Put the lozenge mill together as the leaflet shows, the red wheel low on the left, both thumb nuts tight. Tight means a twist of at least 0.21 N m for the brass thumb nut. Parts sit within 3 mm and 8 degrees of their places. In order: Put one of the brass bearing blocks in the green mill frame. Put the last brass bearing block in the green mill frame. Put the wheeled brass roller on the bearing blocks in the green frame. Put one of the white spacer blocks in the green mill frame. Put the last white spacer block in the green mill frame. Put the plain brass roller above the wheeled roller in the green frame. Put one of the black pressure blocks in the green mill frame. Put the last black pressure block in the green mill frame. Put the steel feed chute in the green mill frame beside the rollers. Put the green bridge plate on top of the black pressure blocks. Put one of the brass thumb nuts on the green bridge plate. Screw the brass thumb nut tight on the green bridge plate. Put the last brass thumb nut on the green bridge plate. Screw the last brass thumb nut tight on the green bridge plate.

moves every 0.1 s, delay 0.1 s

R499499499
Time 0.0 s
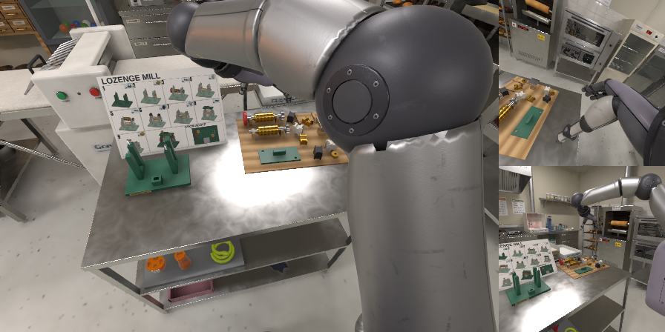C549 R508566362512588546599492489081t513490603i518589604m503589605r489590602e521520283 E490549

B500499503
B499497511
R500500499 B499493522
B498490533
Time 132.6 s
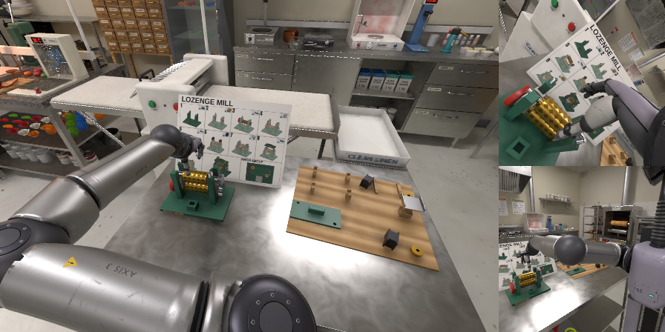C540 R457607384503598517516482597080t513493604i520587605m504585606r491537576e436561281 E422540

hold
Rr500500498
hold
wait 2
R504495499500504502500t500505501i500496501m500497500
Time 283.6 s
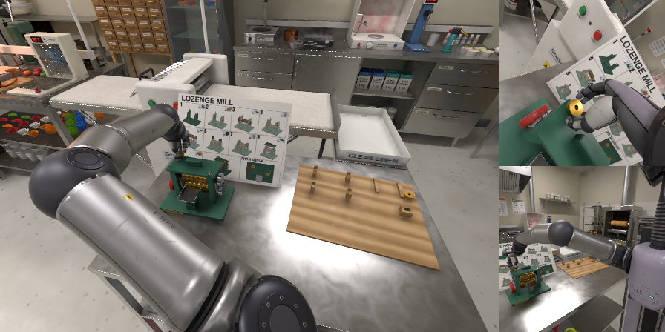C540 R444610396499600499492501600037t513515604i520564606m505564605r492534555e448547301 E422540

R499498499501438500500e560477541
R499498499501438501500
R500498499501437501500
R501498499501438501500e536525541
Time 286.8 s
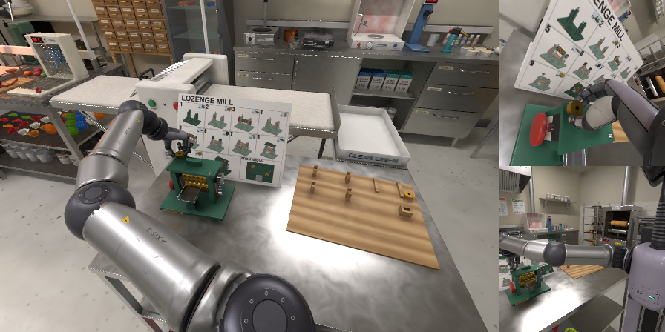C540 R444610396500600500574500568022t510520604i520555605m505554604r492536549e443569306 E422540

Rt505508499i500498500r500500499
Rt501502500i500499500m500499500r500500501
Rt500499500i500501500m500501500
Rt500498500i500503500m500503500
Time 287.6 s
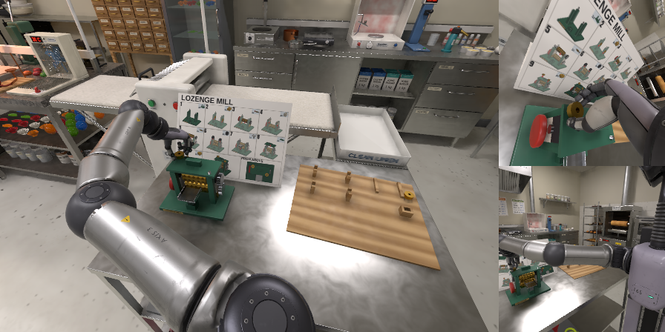C540 R444610396500600500574500568031t509515605i520559605m505558604r492536549e443569305 E422540

Rr500499504
Rt501501500i500501500m500501500r500499504
R501499499500494501500
R500499499500474501500m500501500e493490484
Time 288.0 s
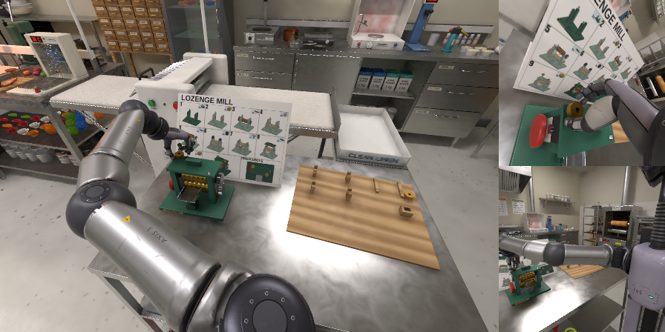C540 R444610396500600500574501568038t513513605i520563605m505563605r492534553e443569305 E422540

R500499499500454501500
R501498498501441500500e500458480
R501497498502440500500
R501498498502450499500
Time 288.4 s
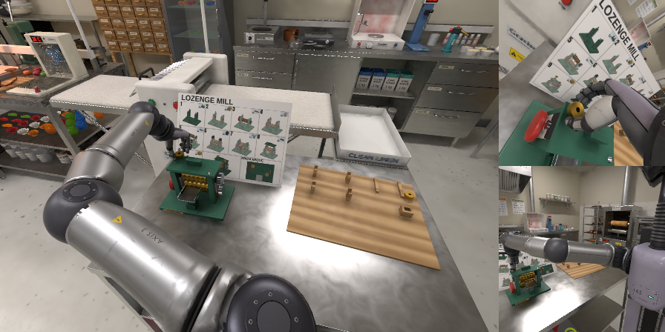C540 R444610396498600498540502592037t513514605i520564605m505564605r492534555e442562300 E422540

R501499499502464499500e519464506
hold
hold
hold
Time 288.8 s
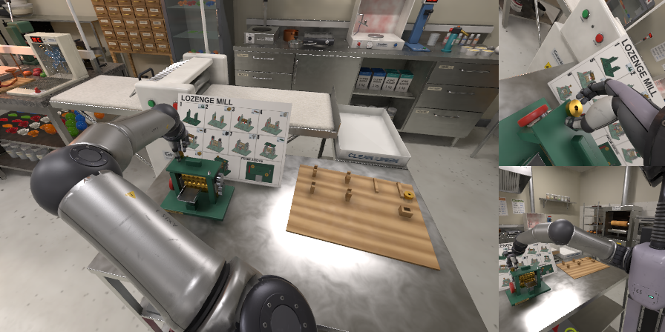C540 R444610396500600499494501600037t513514605i520564605m505564605r492534555e447549301 E422540

hold
hold
Rt500505500i500495500m500495500
Rt500512500i500489500m500488500
Rt500512500i500489500m500488500
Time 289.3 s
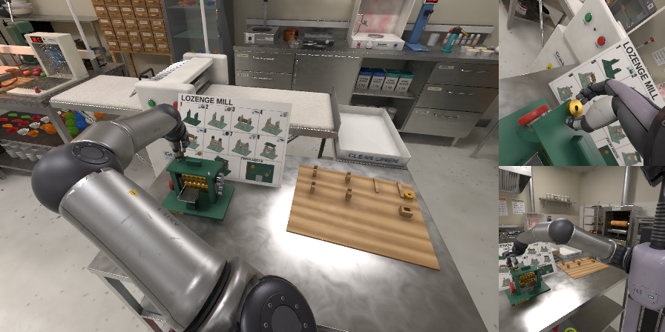C540 R444610396500600500492500600032t513516605i520561605m505561605r492534555e447548301 E422540

Rt500505499i500500499m500500499
Rt502518494i499497498m500498497r500500499
Rt504532486i498488495m500491494r500500497
R500499500500503500500t505538481i498484494m500487493
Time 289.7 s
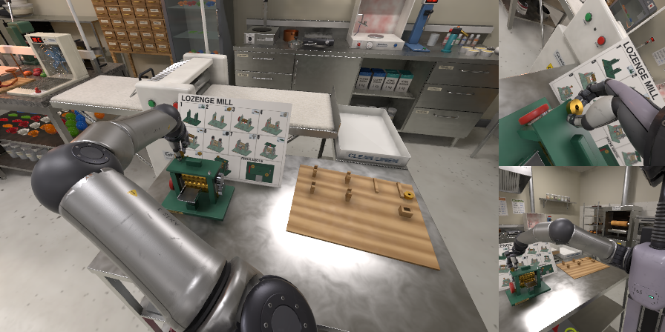C540 R444610396500600499492501600022t513521604i519556604m505554603r492534554e447549301 E422540

R500498501500516500500t505535482m500489495
R500498501500529500500t505538481i498480493m499486494r500500498
R500498501500539499500r500500498
R500498501501543499500r500500498
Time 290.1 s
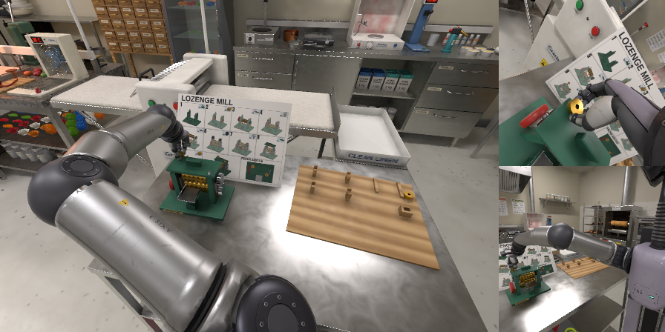C540 R444610396499600499511501599018t509522604i521554604m505553603r492534551e445553300 E422540

R501498501501545499500t510538480i496483494r500500498
R502498501501544499500e500535515
R502498501501538499500t514538480r500501498
R502498501501529499500
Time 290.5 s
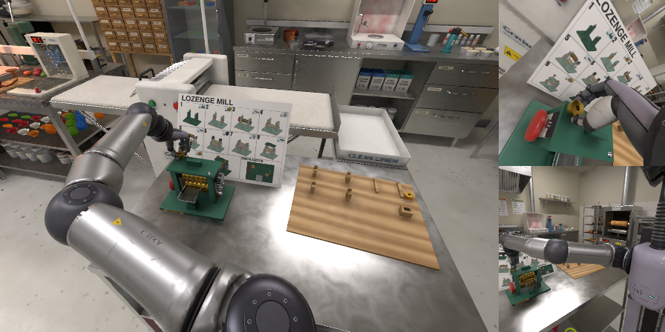C540 R444610396499600499557501582018t506522604i520553604m504553603r492534549e441565301 E422540

R502498501501519500500
R502498501500511500500t515538481r500501499
hold
Rt516537482i498485494m500487495
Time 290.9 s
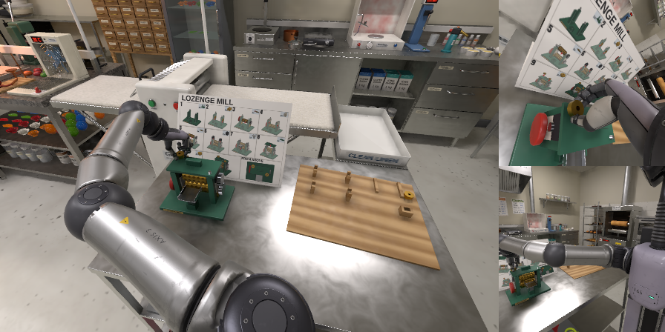C540 R444610396500600499573501568018t507522604i520553605m504553603r492535547e443570305 E422540

Rt515537482
Rt515536483m500488495
hold
Rt514534485i497486495m500490495
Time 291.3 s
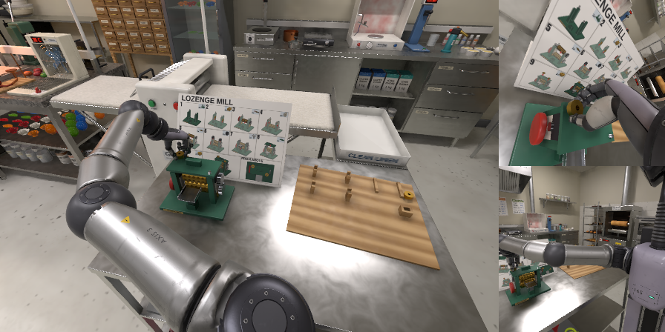C540 R444610396500600499573501568019t509521604i520554605m504552604r492536547e443570306 E422540

Rt507517495i498493498m500495498
Rt499500500i501500500m500501500
Rt499499500i501501500m500502500
Rt500499499i501503500m500503500
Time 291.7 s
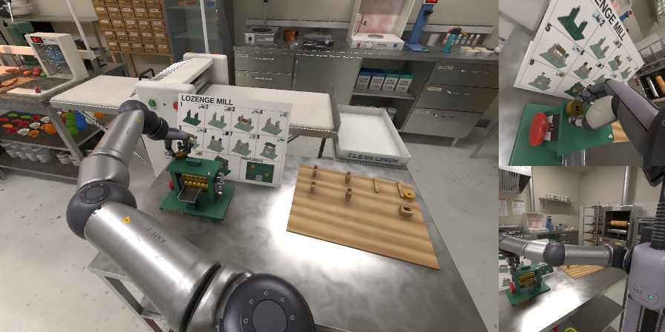C540 R444610396500600499574501568022t509518605i520554605m504552604r492536547e443570306 E422540

R501499500t501499499i500505500m500504500
Rt503494499i500509500m500509501r500499502
Rt504494500m501509501r500499504
Rt505496500i500505500m501507501r500498505
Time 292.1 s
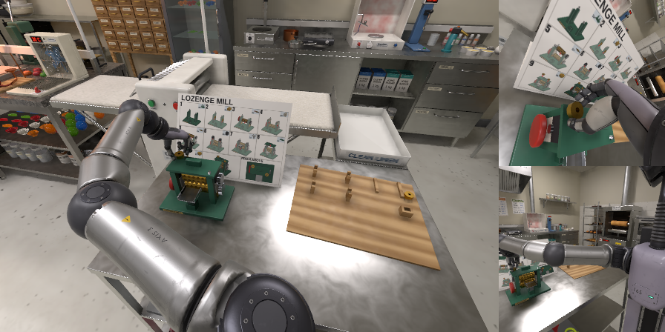C540 R444610396500600499574501568034t509514604i520561605m504559604r492535548e443570306 E422540

Rt502500501r500499505
Rt501502501r500499504
Ri499501500
Rm500501500
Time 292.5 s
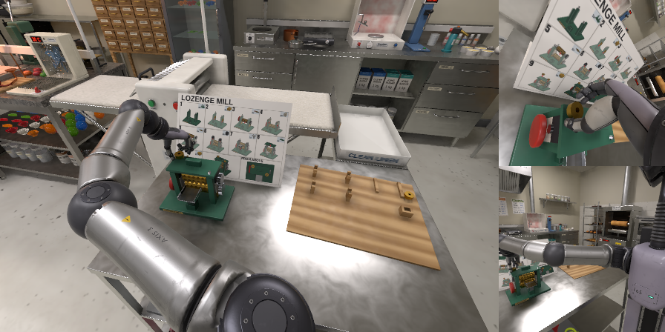C540 R444610396500600499574501567039t513513605i520564605m505564605r492533554e443570306 E422540

Rr500500501
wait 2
R500499499501480501500
R500499498501461501500e490482477
R500498497501446501500
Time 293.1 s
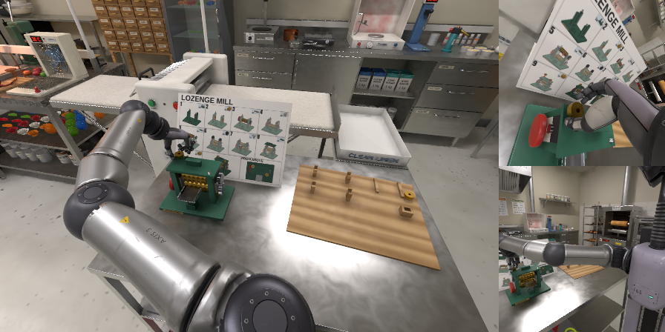C540 R444610396499600499566501575039t513513605i519565605m505565605r492533555e443569304 E422540

R501497496502442500500
R501497497502440500500
R501498497502442499500e536437512
R501498498502452499500
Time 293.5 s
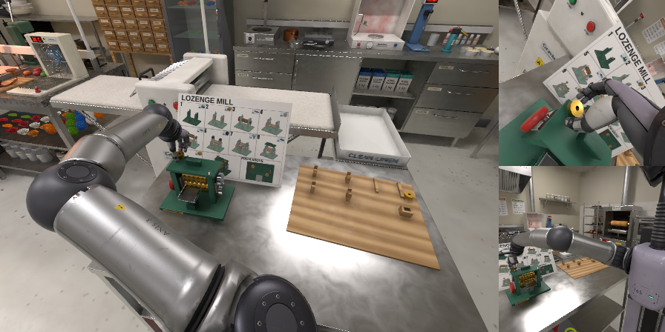C540 R444610396499600499506501600039t513513605i519565605m505565605r492533555e444555299 E422540

R500498498502464500500
R500499498501479500500
hold
hold
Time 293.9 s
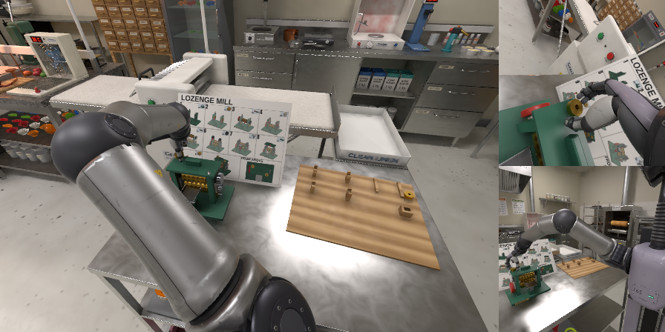C540 R444610395499600500467500594039t513513605i519565605m505565605r492533555e455540304 E422540

R500499499500500500500
hold
Rt500505500i500496501m500496501
Rt500513500i500489501m500489501
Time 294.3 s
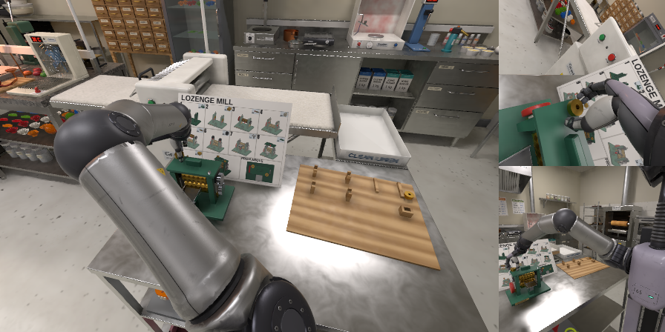C540 R444610395499600500466500594039t513513605i519565605m505565605r492533555e456540305 E422540

Ri500489500m500488500
Rt500505499i500497499m500497499
Rt502519493i499491496m500493496r500501498
Rt504533485i498483494m500486493r500500497
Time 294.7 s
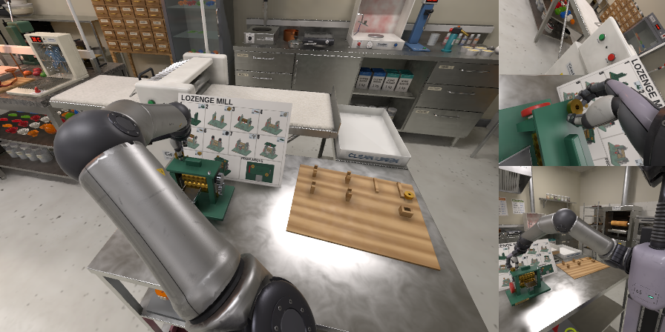C540 R444610395499600500466500594024t513521605i520558606m505557605r492533555e456540305 E422540

R500498499500502500500t505539480i498479493m499483492
R499498499500514500500r500500498
R499498500500528500500i497478492r500500498e468530483
R499498500500538499500m501487494r500500498
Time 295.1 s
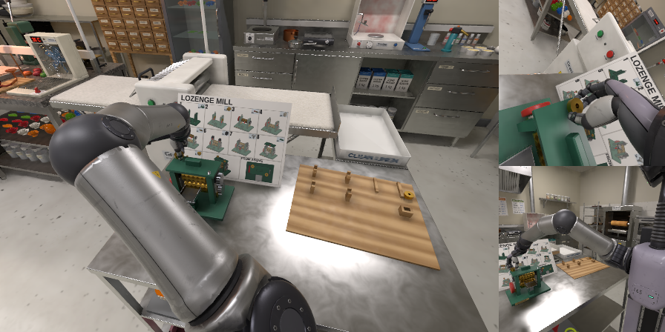C540 R444610395499600499474500597018t513524604i522557605m503552603r492534552e454541304 E422540

R499498500501543499500t506537480r500500498
R500498500501545499500
R500498500501546500500t511537480r500500498
R501499500501546500500t513536482i495482493
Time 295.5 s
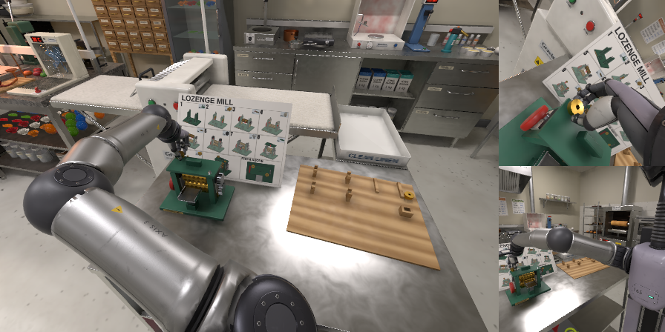C540 R444610395500600499521501598017t506524603i522554605m504554604r492534550e443555298 E422540

R501498500500544499500t514534482i495483493m500487494r500501498e499537514
R502498500500538499500t515534484i496484494m500487495
R502498500500531499500t515533484i497484494m500488495
R502498500501520500500t516533484r499501499
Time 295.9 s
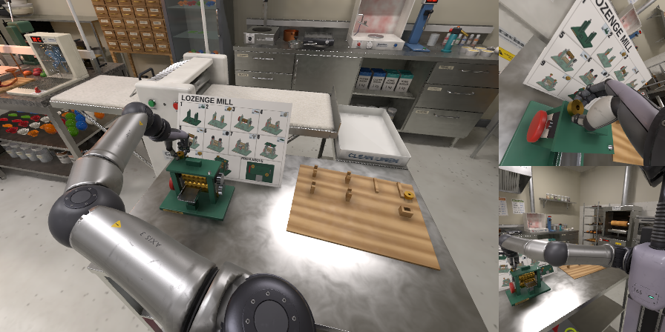C540 R444610395500600500563501578018t505524604i521554605m505554604r492535548e441567301 E422540

R501498500501512500500
hold
Rt517532484i497485494r500501500
Rm500489495
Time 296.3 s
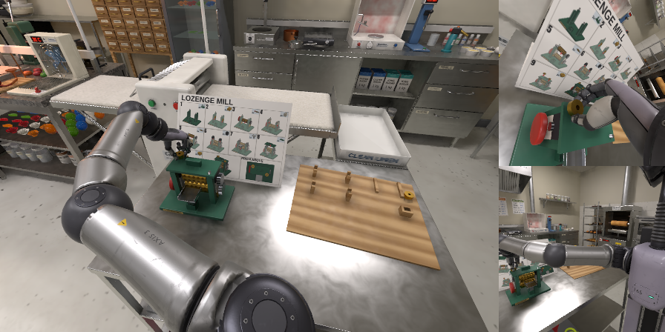C540 R444610395500600500573500568018t506524604i521555605m505554604r491536547e442570304 E422540

Rt518532484
Ri497484494
hold
Rt509518494i498491497m499494498
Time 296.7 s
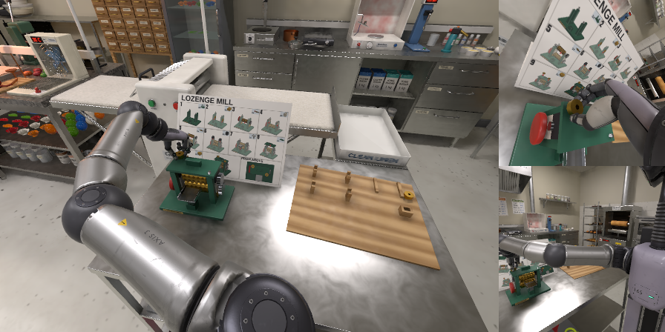C540 R444610395500600500573500568018t508523604i521555605m505554604r491536547e442570305 E422540

Rt499500500i499500500m499500500
Rt500499500i500502500m500502500
Rt501498500i500503500m501503500
Rt502498500i500504500m501504500
Rt503492499i500508500m500508500r500499502
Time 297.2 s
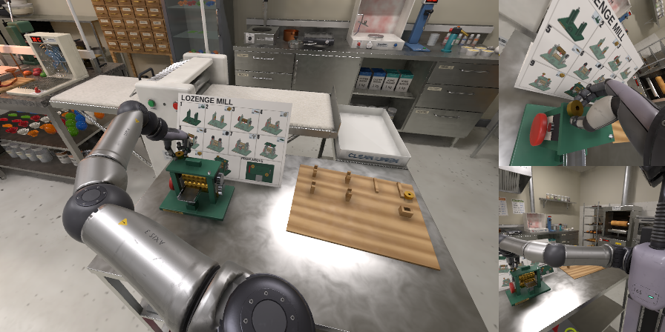C540 R444610396500600500573500568024t506520604i521557605m505556604r491536547e443570304 E422540

R501499499t505491500m500508501r500498505
Rt505494500i499505500r500498506
R501499499t503499501r500499505
Rr500500503
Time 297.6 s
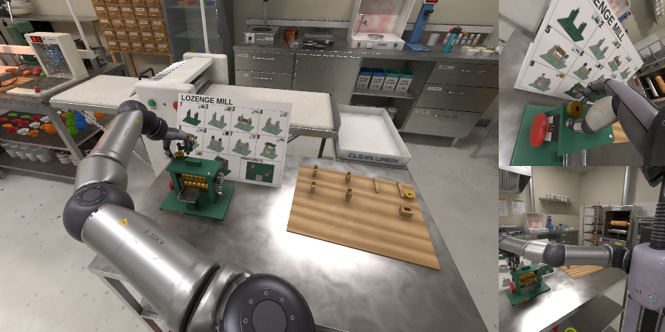C540 R444610396500600500574500568040t511512604i521564605m505564605r491534552e443570304 E422540

Rr500500502
hold
Rt500501500
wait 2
R500499499500478500500
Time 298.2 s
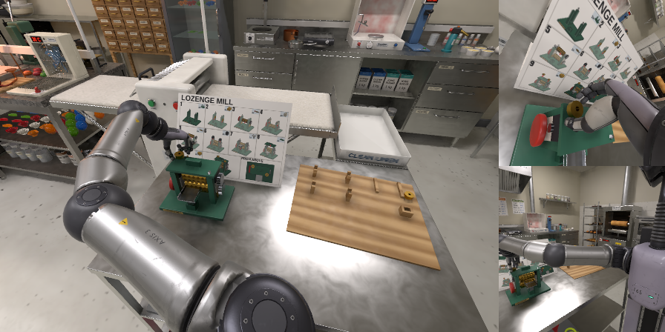C540 R444610396500600500574500568039t512513605i520565605m505565605r491534555e443570304 E422540

R500499498500456500500e492476478
R501498497500441500500
R502498497501438500500
R502498498502448499500e519448500
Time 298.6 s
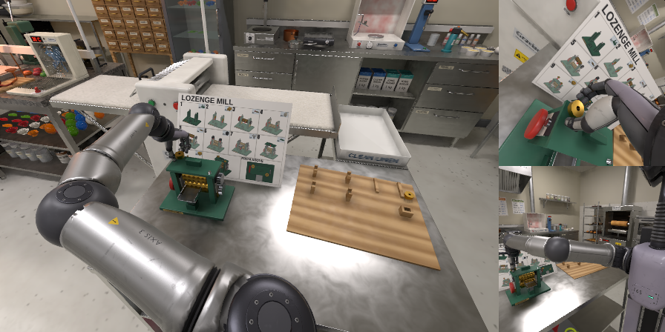C540 R444610396499600499534501594039t512513605i520565605m505565605r491534555e441563299 E422540

R501499499502461499500
R500499498501478499500
R500499498
hold
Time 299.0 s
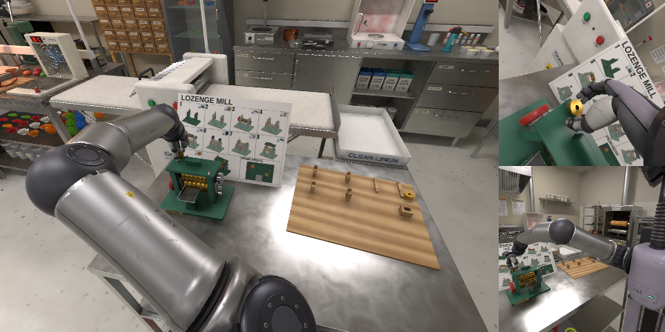C540 R444610395500600500493500600039t512513605i520565605m505565605r491534555e447548300 E422540

hold
hold
Rt500504500i500497500m500497500
Rt500512500i500489500m500489500
Rt500512500i500489500m500488500
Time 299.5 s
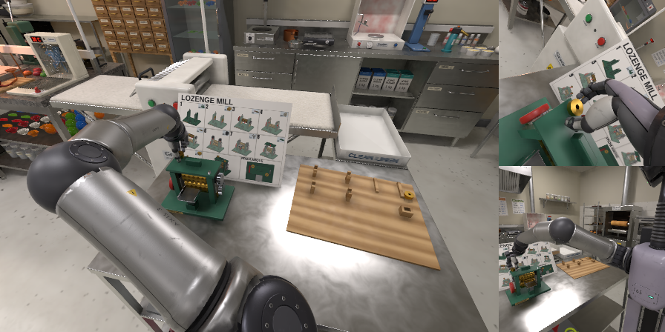C540 R444610395500600500492500600038t512514605i520564605m505564605r491534555e448547300 E422540

Rt500508500m500493500
R500499499t501510497i499497499m500498498
Rt503525490i498490496m499491495r500500498
Rt505537481i498482493m499484492
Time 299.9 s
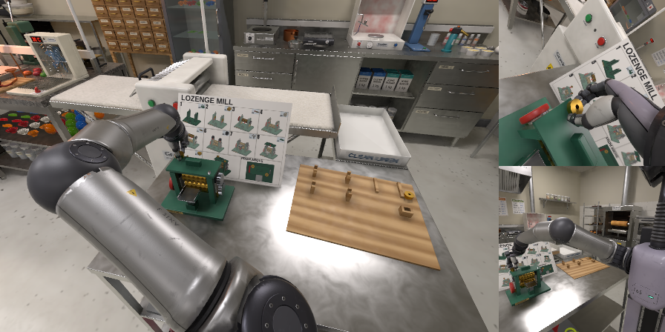C540 R444610395500600500492500600022t512522605i520557605m505556605r491534555e448547300 E422540

Rt506537481i498481493m499484492r500500498
R500498500500502500500t506537480i497479492m500482492r500500498
R500498500500513500500r500500498
R500498500500527500500r500500498
R499499500500537500500r500500498
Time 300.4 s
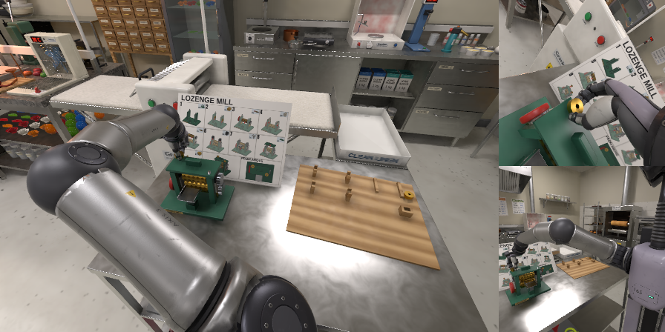C540 R444610395500600499495501600019t512524604i519557605m508555604r491534552e447549300 E422540

R500499500500542499500t508535483i498482494m496484493r500500498e483547499
R501499499500544499500t512538480i498481493m496481491r500501498
R502498499501545499500i497483493r500501498
R502498499501539500500t516536481i497484494m497482491r500501498
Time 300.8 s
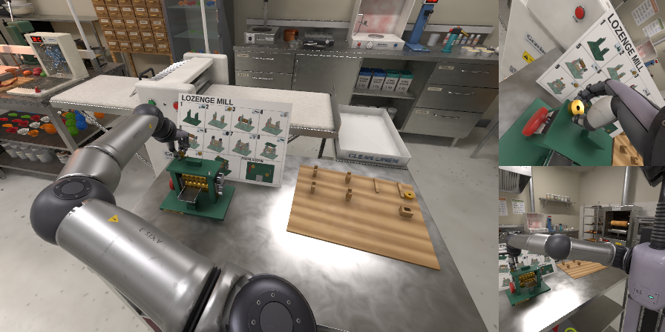C540 R444610396500600499538501592018t504524603i521554604m508555605r491534549e441563299 E422540

R502498499501531500500t517534483i496486495
R502498498500521500500t519533484m494483492r500501499
R502498499500512500500t521532484i496487495
Rt521532485
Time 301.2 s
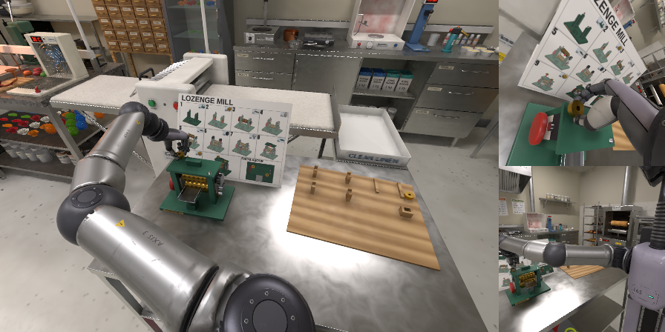C540 R444610395500600500570500572017t502525603i521554604m508555605r491536547e442569303 E422540

Rt522533484m499484493
Rt520534483i497484494m501488495
Rt519534483m501492497
Rt516533484m501495498
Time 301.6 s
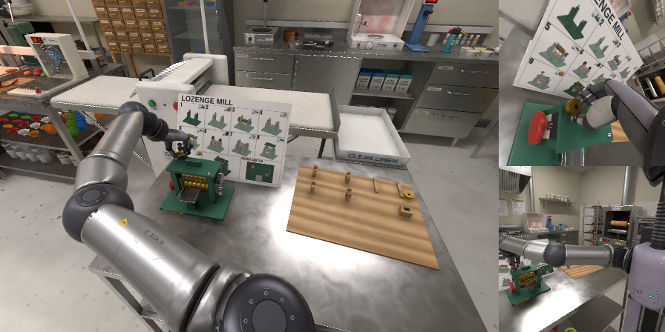C540 R444610395500600499573500568015t509524604i520555605m504549603r491536547e442570305 E422540

hold
Rt510519494i498491498m500497499
Rt501502500i500499500m500499500
Rt500499500i500501500m500501500
Rt501498500i500503500m500503500
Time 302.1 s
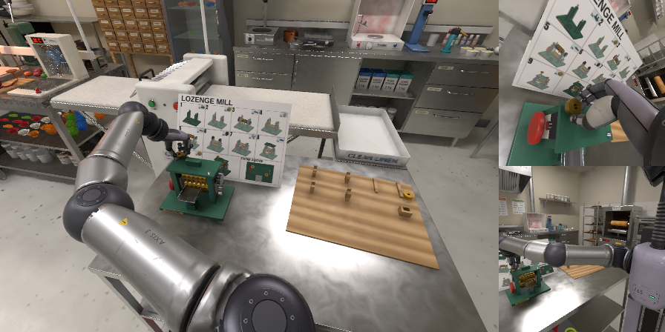C540 R444610395501600500574500568018t508522604i520556605m504549603r491536547e442570305 E422540

Rt502498499i500504500m500504500
Rt504494499i500508500m500508500r500499502
Rt506492500i500508500m500514501r500499504
Rt507493500i500505500r500498505
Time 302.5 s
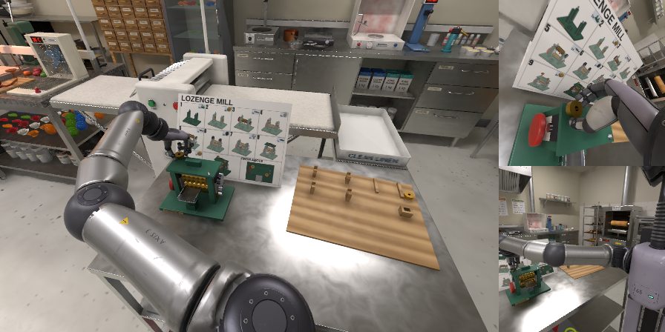C540 R444610396500600500574500568030t508516604i520562605m505556603r491535548e443570305 E422540

Rt504497501m501506501r500499505
Rt501501501r500499504
hold
Rr500500502
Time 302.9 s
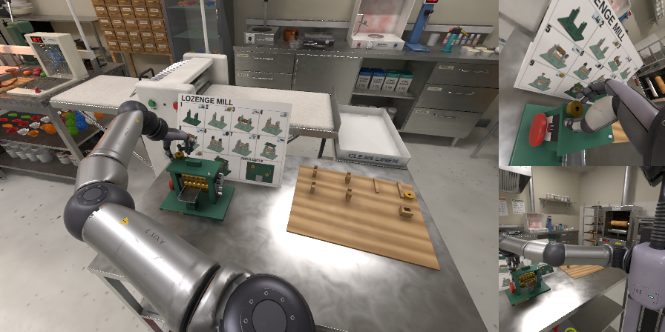C540 R444610396500600500573500568040t513512605i520565605m505565605r491534554e443570305 E422540

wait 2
R500499498500483500500
R500499498500465500500e492484480
R500499498500451501500
R501498498501447501500e503460485
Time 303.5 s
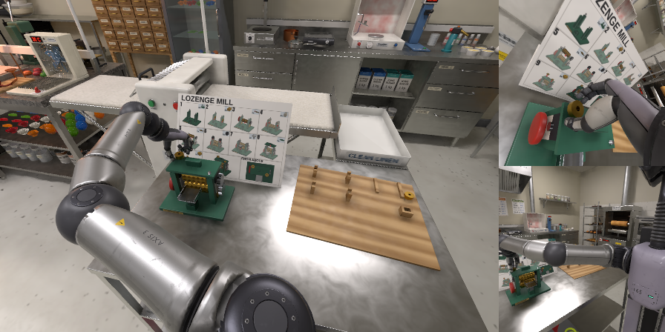C540 R444610395500600499562501579039t513513605i520565605m505565605r491534556e442567302 E422540

R502498498501446500500
R502498498502446500500
R501498498502445500500
R500498498502446500500e551449527
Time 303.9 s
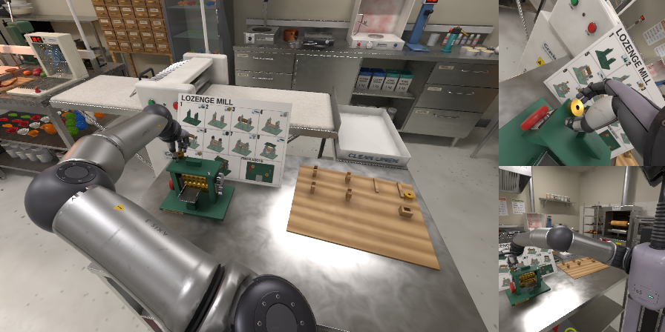C540 R444610395499600499505501600039t513513605i520565605m505565605r491534556e445552299 E422540

R500498498501455500500
R499499499501466500500
R499499499501480500500
hold
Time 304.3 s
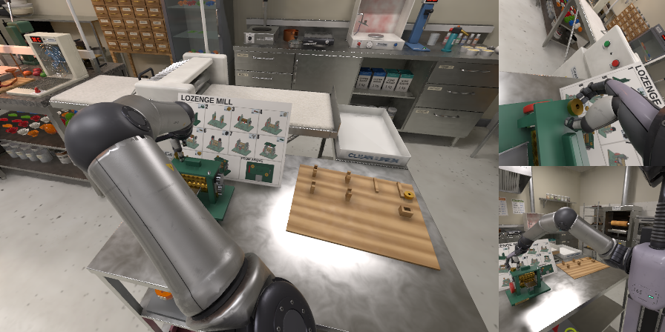C540 R444610395500600500453500588039t513513605i520565605m505565605r491534556e460538307 E422540

hold
hold
hold
Rt500505500i500496501m500497501
Rt500513500i500489501m500489501
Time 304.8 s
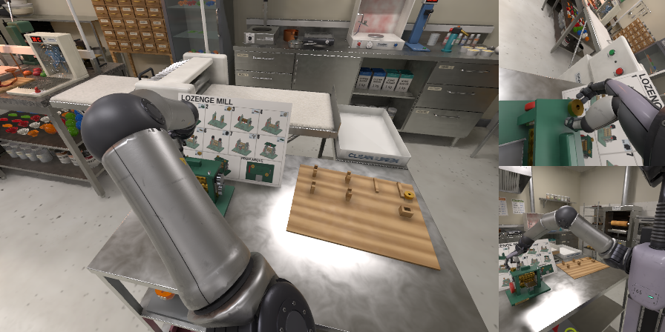C540 R444610395500600500446500584039t513513605i520565605m505565605r491534556e462537309 E422540

Ri500488500m500488500
Rt500505499i499496499m500497499
Rt501517494i498491496m499493496r500500498
Rt504532486i498484494m499486493
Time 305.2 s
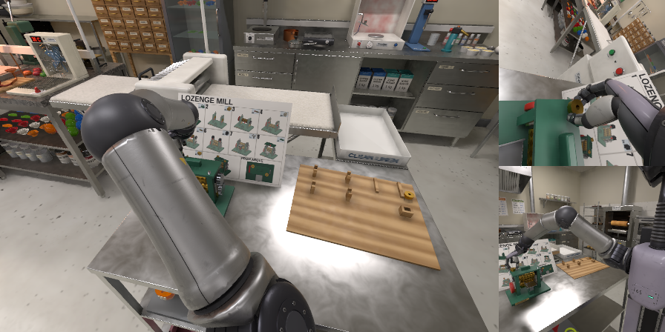C540 R444610395500600500446500584024t513521605i520557606m506557606r491534556e462537309 E422540

R500498499500502500500t505538480i498479492m499481491r500500497
R500498499500509500500i497479492
R500498499500516500500t505537480i496478492r500500498
R500498499500522500500m500483492r500500498
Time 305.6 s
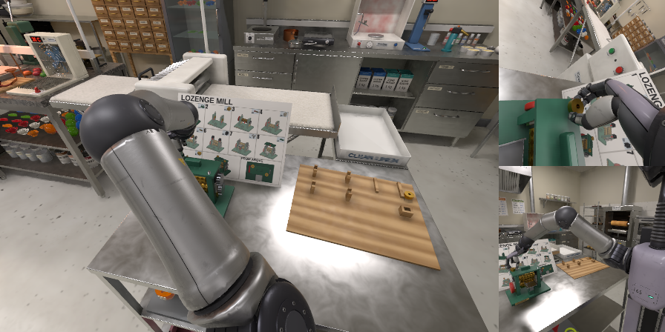C540 R444610395500600500448500586019t512524604i521557605m505555604r491534553e461537308 E422540

R500498499500524500500r500500498
R500498499500524500500
R501498499500522500500t511537480r500501498
R501498499500517499500
